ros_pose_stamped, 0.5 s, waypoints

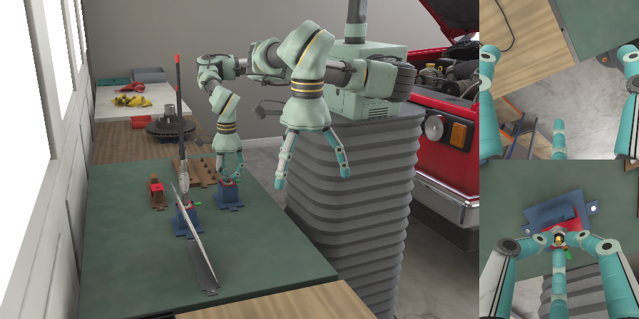R 429 -55 91, -1 0 -100, -81 -59 0, 16, tips 0 -16 147, 14 8 147, -14 8 146. L 444 443 303, 0 0 -100, 0 -100 0, 142, tips 0 82 147, 71 -41 147, -71 -41 147. Base. Camera 840 1120 617, -34 -87 -35, -93 36 0
right_pose: {position: {x: 0.4286, y: -0.0553, z: 0.0909}, orientation: {x: 0.891, y: -0.455, z: -0.003, w: 0.001}}
right_gripper: {position: 0.0162}
right_thumb: {thumb_x: 0.0000, thumb_y: -0.0159, thumb_z: 0.1467}
right_index: {index_x: 0.0137, index_y: 0.0084, index_z: 0.1466}
right_middle: {middle_x: -0.0141, middle_y: 0.0080, middle_z: 0.1464}
left_pose: {position: {x: 0.4443, y: 0.4434, z: 0.3031}, orientation: {x: 1.000, y: 0.000, z: -0.001, w: 0.000}}
left_gripper: {position: 0.1421}
left_thumb: {thumb_x: 0.0000, thumb_y: 0.0820, thumb_z: 0.1466}
left_index: {index_x: 0.0711, index_y: -0.0410, index_z: 0.1465}
left_middle: {middle_x: -0.0711, middle_y: -0.0410, middle_z: 0.1465}
base: {forward: 0.0000, left: 0.0000, turn_left: 0.000}

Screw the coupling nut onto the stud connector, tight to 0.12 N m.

right_pose: {position: {x: 0.4298, y: -0.0595, z: 0.0988}, orientation: {x: 0.895, y: -0.447, z: 0.002, w: -0.001}}
right_gripper: {position: 0.0174}
right_thumb: {thumb_x: 0.0000, thumb_y: -0.0179, thumb_z: 0.1467}
right_index: {index_x: 0.0157, index_y: 0.0095, index_z: 0.1466}
right_middle: {middle_x: -0.0157, middle_y: 0.0090, middle_z: 0.1464}
left_pose: {position: {x: 0.4444, y: 0.4433, z: 0.3031}, orientation: {x: 1.000, y: 0.000, z: -0.001, w: 0.000}}
